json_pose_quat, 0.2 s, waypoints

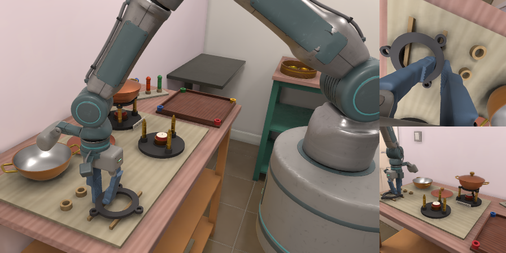R 495 319 26, 0 0 -100, 97 25 0, 17. Camera 11 726 550, 45 -77 -46, -84 -54 8
{"arm": {"position": [0.495, 0.319, 0.026], "rotation": [0.000, -0.613, -0.790, -0.001], "gripper": 0.017}}

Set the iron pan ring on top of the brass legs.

{"arm": {"rotation": [0.000, -0.613, -0.790, -0.002], "gripper": 0.000}}
